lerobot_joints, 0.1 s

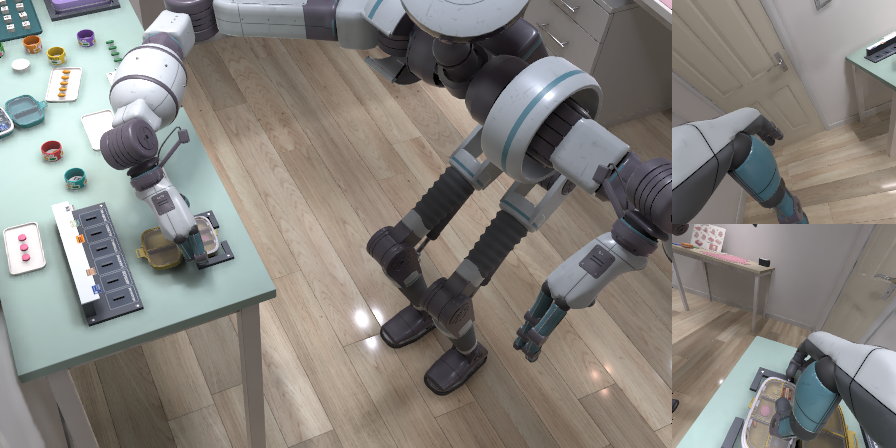R joints 116 54 -84 101 116 -62 -29, 681 -135 823, -28 10 -95, 29 96 1, 23, tips 24 28 133, 25 89 135, 9 54 92. L joints -10 71 92 132 94 -98 24, 421 511 1088, 0 0 -100, -100 0 0, 119, tips 21 14 152, 30 -130 154, 6 -130 154. Torso joints 286. Base. Camera 1146 823 2066, -44 -50 -74, -79 62 4
{"right_j1.pos": 115.6, "right_j2.pos": 53.6, "right_j3.pos": -84.4, "right_j4.pos": 101.5, "right_j5.pos": 116.5, "right_j6.pos": -62.1, "right_j7.pos": -28.6, "right_grip.pos": 19, "right_thumb_x.pos": 24.2, "right_thumb_y.pos": 28.0, "right_thumb_z.pos": 133.4, "right_index_x.pos": 24.9, "right_index_y.pos": 88.6, "right_index_z.pos": 135.1, "right_middle_x.pos": 8.7, "right_middle_y.pos": 54.4, "right_middle_z.pos": 92.5, "left_j1.pos": -10.4, "left_j2.pos": 71.3, "left_j3.pos": 92.0, "left_j4.pos": 132.3, "left_j5.pos": 94.0, "left_j6.pos": -97.6, "left_j7.pos": 23.8, "left_grip.pos": 100, "left_thumb_x.pos": 21.4, "left_thumb_y.pos": 13.6, "left_thumb_z.pos": 151.9, "left_index_x.pos": 29.9, "left_index_y.pos": -129.6, "left_index_z.pos": 153.6, "left_middle_x.pos": 5.8, "left_middle_y.pos": -130.1, "left_middle_z.pos": 154.5, "t1.pos": 286.5, "forward.pos": 0.0, "left.pos": 0.0, "turn_left.pos": 0.0}

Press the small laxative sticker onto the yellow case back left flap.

{"right_j1.pos": 116.1, "right_j2.pos": 53.5, "right_j3.pos": -84.7, "right_j4.pos": 102.1, "right_j5.pos": 115.0, "right_j6.pos": -62.1, "right_j7.pos": -28.2, "right_grip.pos": 20, "right_thumb_x.pos": 24.5, "right_thumb_y.pos": 27.8, "right_thumb_z.pos": 133.9, "right_index_x.pos": 24.9, "right_index_y.pos": 88.7, "right_index_z.pos": 135.0, "right_middle_x.pos": 8.7, "right_middle_y.pos": 54.4, "right_middle_z.pos": 92.6, "left_j1.pos": -10.4, "left_j2.pos": 71.3, "left_j3.pos": 92.0, "left_j4.pos": 132.3, "left_j5.pos": 94.0, "left_j6.pos": -97.6, "left_j7.pos": 23.8, "left_grip.pos": 100, "left_thumb_x.pos": 21.4, "left_thumb_y.pos": 13.6, "left_thumb_z.pos": 151.9, "left_index_x.pos": 29.9, "left_index_y.pos": -129.6, "left_index_z.pos": 153.6, "left_middle_x.pos": 5.8, "left_middle_y.pos": -130.1, "left_middle_z.pos": 154.5, "t1.pos": 286.5, "forward.pos": -0.1, "left.pos": -0.1, "turn_left.pos": 0.0}
